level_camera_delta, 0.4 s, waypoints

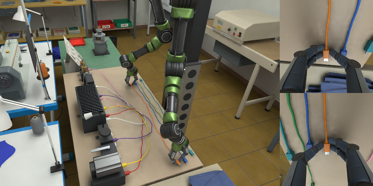R -34 951 1472, -6 100 5, -88 -3 -47, 12, tips 0 -15 145, 12 12 147, -12 16 147. L 238 950 729, 0 100 -9, 94 3 34, 12, tips 0 15 146, 12 -12 147, -12 -15 147. Base. Camera 1768, 2 58 82, 100 -4 0

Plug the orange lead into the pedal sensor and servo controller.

R499500499500500500488t500513496i500493498m500491497 L499501500500500500488t500488495i500508497m500511496 B500500500
